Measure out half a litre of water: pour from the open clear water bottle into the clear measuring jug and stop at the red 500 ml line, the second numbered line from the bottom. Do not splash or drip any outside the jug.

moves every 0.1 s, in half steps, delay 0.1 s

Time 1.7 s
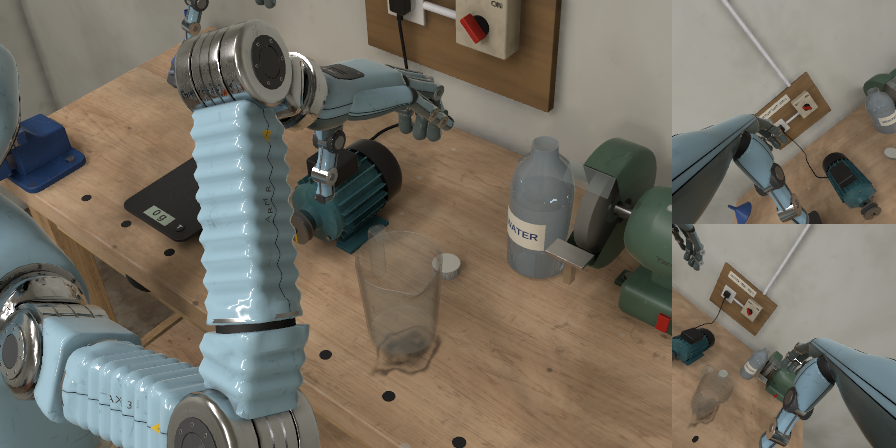C541 R495636428500600500569500573108t516523626i525655627m507655627r489656622l472656603e467647351 L450643520500600500432500427108t516477626i525345627m506345627r489344622l472344603e364620533

hold
R500504500 L500504500e505508503
R500514502e507518507 L500514500e512528510
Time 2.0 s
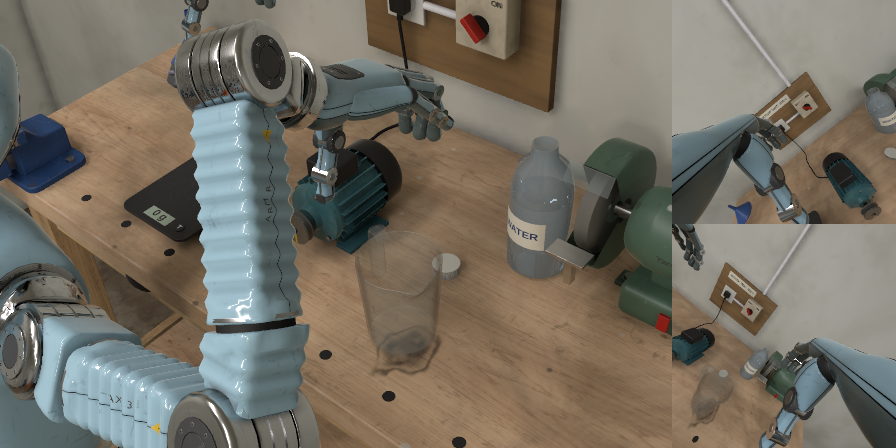C541 R495637428500600500569500573108t516523626i525655627m507655627r489656622l472656603e467647351 L450643520500600500432500427108t516477626i525345627m507345627r489344622l472344603e364620533

R500526502e515534511 L500528502e519546515
R502538502e515544513 L503540504e522558516
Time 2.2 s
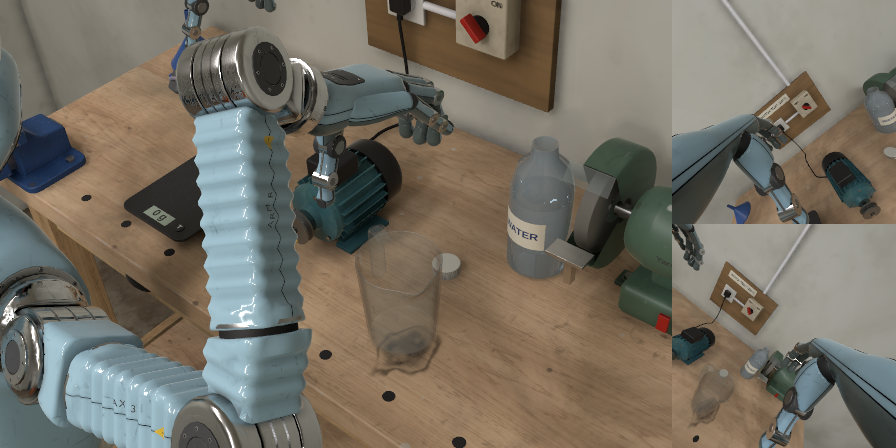C541 R495639429500600500569500573108t516523626i525655627m507655627r489656622l472656603e467649352 L450645520500600500432500427108t516477626i525345627m506345627r489344622l472344603e365622533

R502548502e516554511 L502548502e524564516
R500552500e516558511 L500554500e522566518
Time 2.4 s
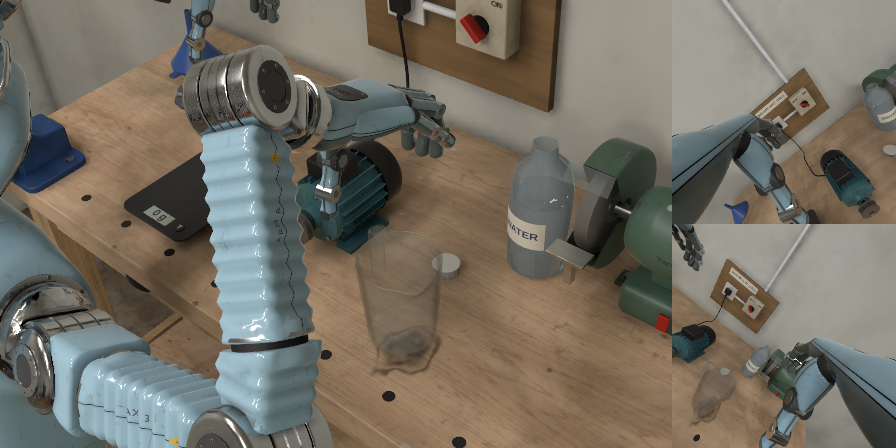C541 R496644429500600500569500573108t516523626i525655627m507655627r489656622l472656603e469654353 L451650520500600500432500427108t516477626i525345627m506345627r489344622l472344603e367629535

R498546502e515550511 L500548500e519558515
R498538502498500502500e513542514 L500538502498500502500e516548509
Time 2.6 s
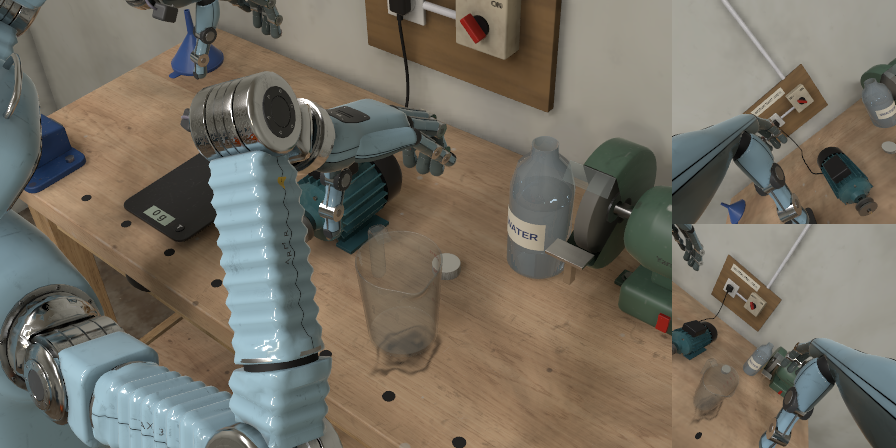C541 R496649429500600500569500573108t516523626i525655627m507655627r489656622l472656603e471661354 L451656520500600500432500427108t516477626i525345627m506345627r489344622l472344603e369636537

R500540500e515546513 L500538500e518550509
R500542500e515550513 L498542500e518552511
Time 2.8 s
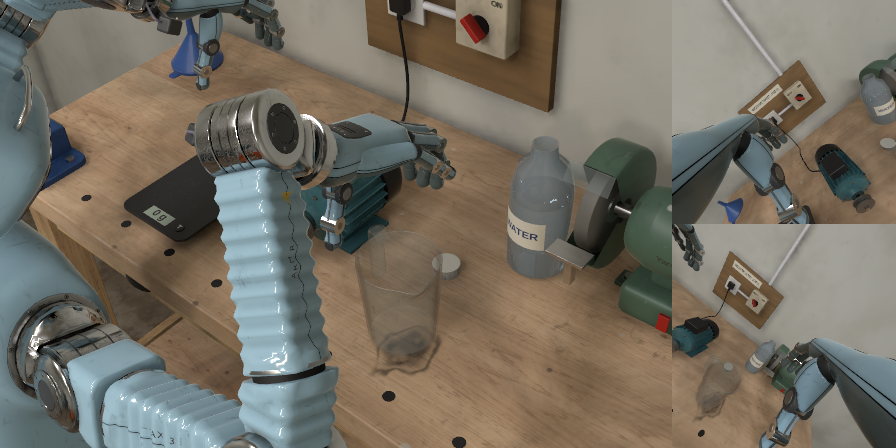C541 R495654429500600500569501573108t516523626i525655627m507655627r489656622l472656603e472666356 L451660520499600499432499427108t516477626i525345627m506345627r489344622l472344603e371642539

R500542500e515550513 L500544500e516552511
R498540500e515548515 L500540500e518550511
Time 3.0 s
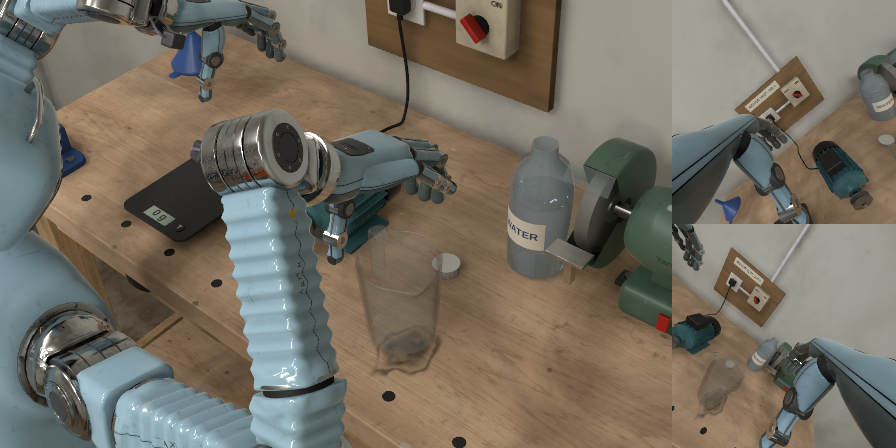C541 R496659429500600500569501573108t516523626i525655627m507655627r489656622l472656603e474671357 L451665521499600499432499427108t516477626i525345627m506345627r489344622l472344603e373648540

R498538500e515546515 L498538500e518550511
R500540500e515548515 L498540500e518550511
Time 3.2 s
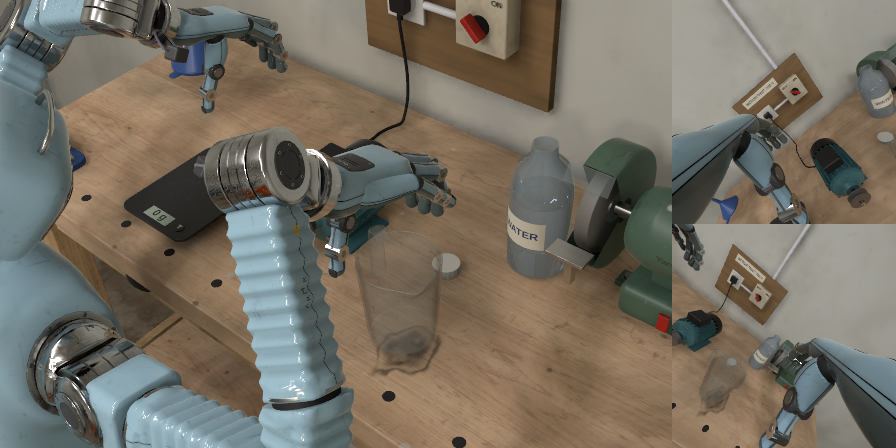C541 R496663429500600500569500573108t516523626i525655627m507655627r489656622l472656603e475677359 L451669521499600499432499427108t516477626i525345627m506345627r489344622l472344603e375653541

R500540500e518548517 L500540498e520550510
R498536500e516546517 L500538498e518546509
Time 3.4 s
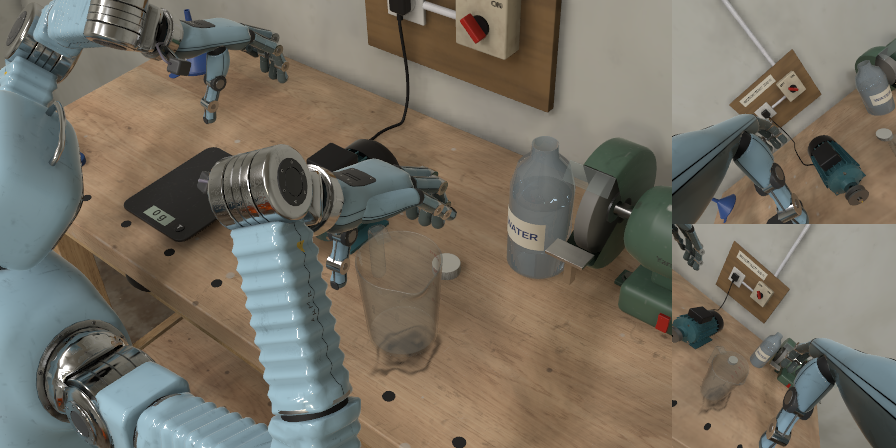C541 R496668429500600500569501573108t516523626i525655627m507655627r489656622l472656603e477682360 L451674521499600499432499427108t516477626i525345627m506345627r489344622l472344603e377659542

R498538498e518546517 L498538498e514542507
R497536496e518544519 L496534499500500500500e507534507
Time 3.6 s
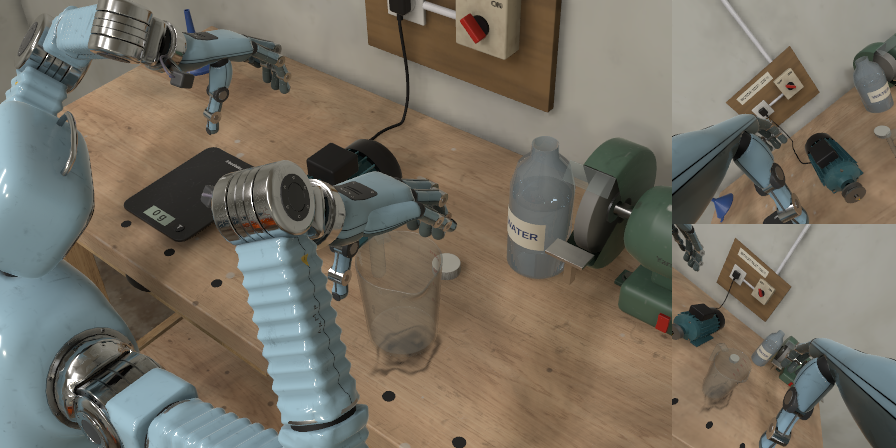C541 R496672429500600500569500573108t516523626i525655627m507655627r489656622l472656603e479687362 L451678520499600499432499427108t516477626i525345627m506345627r489344622l472344603e379664543

R498524498500500498500e514534520 L498524498e505526503
R495510497 L498510498502500500500
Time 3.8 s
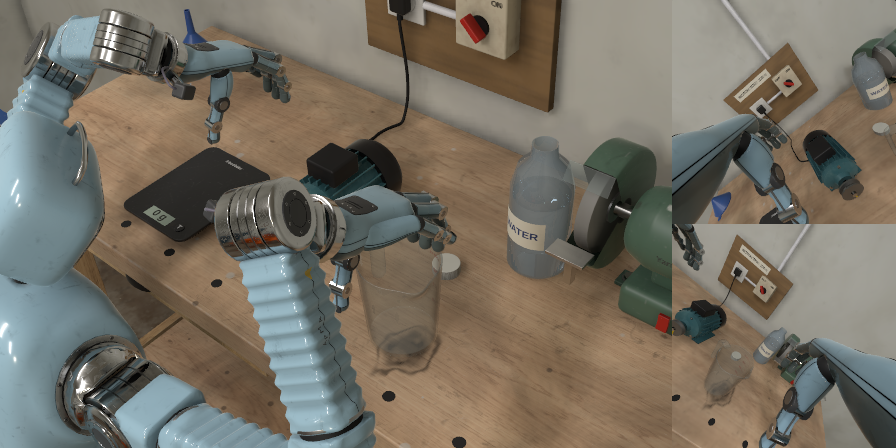C541 R495676429500600500569500573108t516523626i525655627m507655627r489656622l472656603e482694365 L451682520500600500431499427108t516477626i525345627m506345627r489344622l472344603e380669544

R495502497500500500500 L496500499
hold
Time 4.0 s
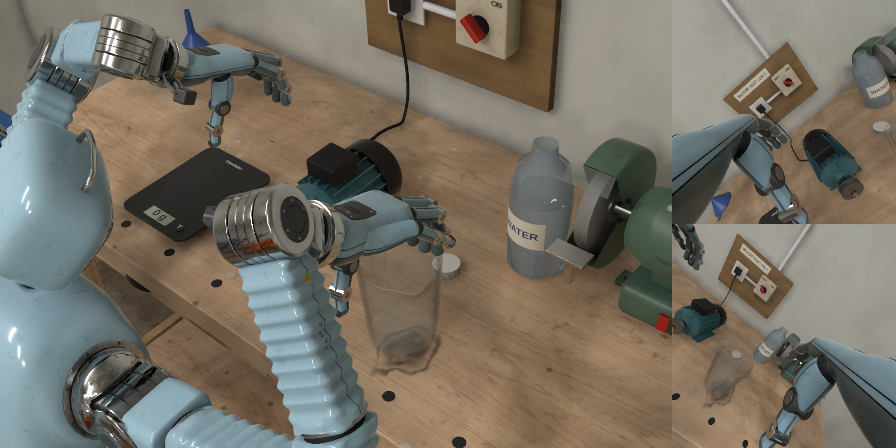C541 R495676428501600500569500573108t516523626i525655627m507655627r489656622l472656603e482695366 L450682520500600500432500427108t516477626i525345627m506345627r489344622l472344603e380669544

hold
L502504502
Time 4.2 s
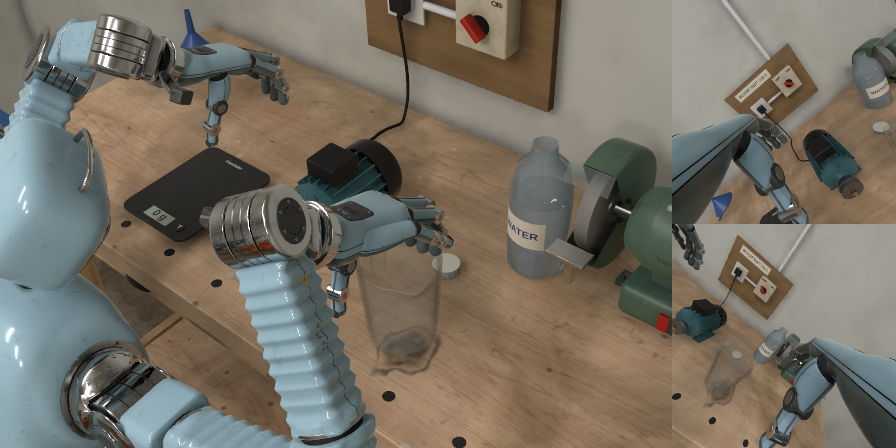C541 R495676428500600500569500573108t516523626i525655627m507655627r489656622l472656603e482695365 L450682520500600500432500427108t516477626i525345627m507345627r489344622l472344603e380669544

hold
R502504502502500500500 L512504500495500495500e496500501
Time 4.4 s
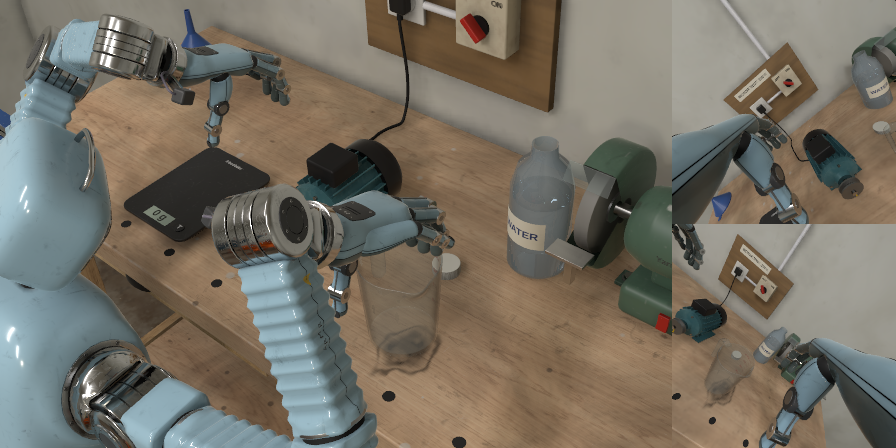C541 R495676428500600500569500573108t516523626i525655627m507655627r489656622l472656603e482695365 L450682520500600500432500427108t516477626i525345627m506345627r489344622l472344603e380669544

R507510505505498497500 L533510504490500490500e486496503
R511518506509498494500 L555516507483502485500e487500505
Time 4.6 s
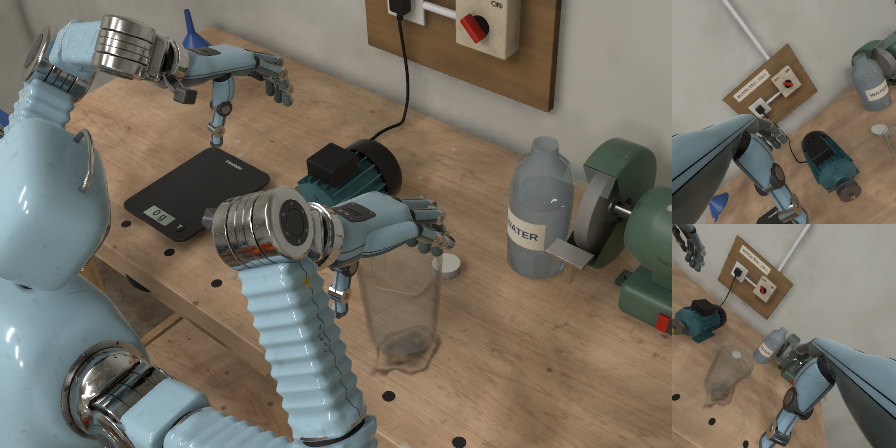C541 R495677429501600501569499573108t516523626i525655627m507655627r489656622l472656603e482695365 L453683520502600498431500427108t516477626i525345627m506345627r489344622l472344603e380669544

R513524505513498491500 L569518509477502478500e494516511
R518528509515498491500e497554484 L578522511475502475500
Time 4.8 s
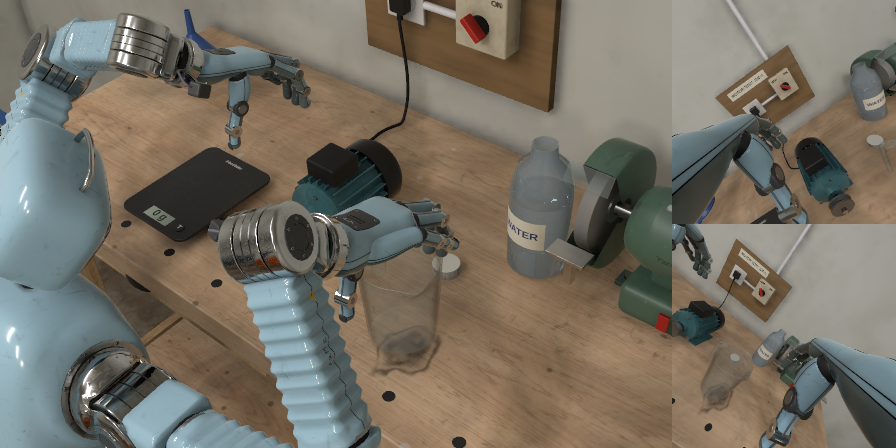C541 R497680430504600507568492573108t516523626i525655627m507655627r489656622l472656603e483702365 L462685521510599488431499428108t516477626i525345627m506345627r489344622l472344603e379670545

R520530510515498491500e495560483 L584524512475502475500
R520532508516498491500e496566489 L584524510475504475500e532560516
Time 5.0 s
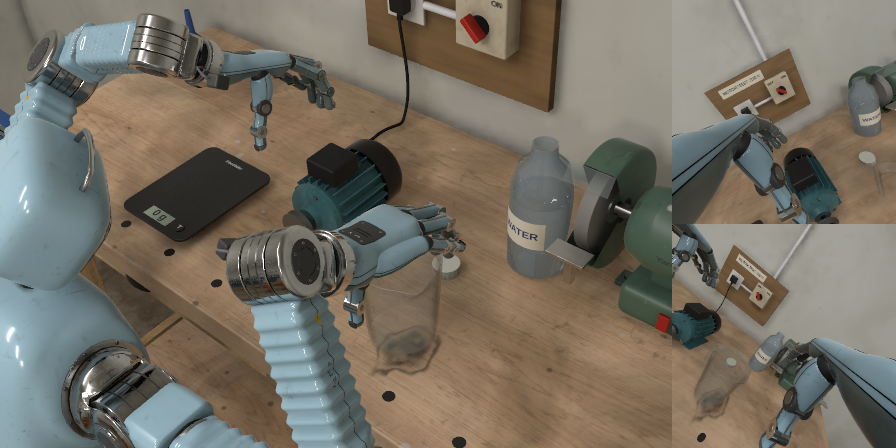C541 R499682431507599511567488573108t516523626i525655627m507655627r489656622l472656603e483705364 L469687521517597481430498429108t516477626i525345627m506345627r489344622l472344603e380672546

R520534508516496491500 L584524510474502473500
R522536510516496491500 L584526510474502473500
